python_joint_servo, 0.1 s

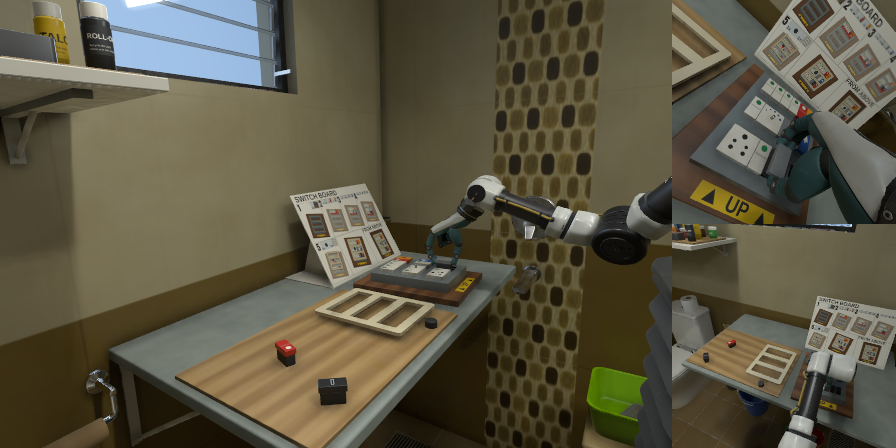R joints 28 32 83 31 -73 -1, 561 -451 81, 0 0 -100, 100 -5 0, 39, tips 15 20 124, 24 74 125, 6 74 125, -10 43 56, -22 41 51. Torso joints 365. Base. Camera 276 628 393, 50 -85 -18, -87 -50 -4
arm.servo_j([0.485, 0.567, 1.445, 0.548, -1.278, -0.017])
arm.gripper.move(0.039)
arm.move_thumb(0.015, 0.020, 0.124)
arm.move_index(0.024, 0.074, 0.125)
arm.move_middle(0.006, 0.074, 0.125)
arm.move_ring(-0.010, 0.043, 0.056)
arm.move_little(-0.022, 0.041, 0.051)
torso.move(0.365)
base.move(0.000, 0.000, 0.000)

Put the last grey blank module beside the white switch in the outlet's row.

arm.servo_j([0.484, 0.564, 1.437, 0.546, -1.270, -0.022])
arm.gripper.move(0.025)
arm.move_thumb(0.017, 0.044, 0.118)
arm.move_index(0.023, 0.062, 0.123)
arm.move_middle(0.006, 0.061, 0.121)
arm.move_ring(-0.010, 0.043, 0.055)
arm.move_little(-0.021, 0.041, 0.052)
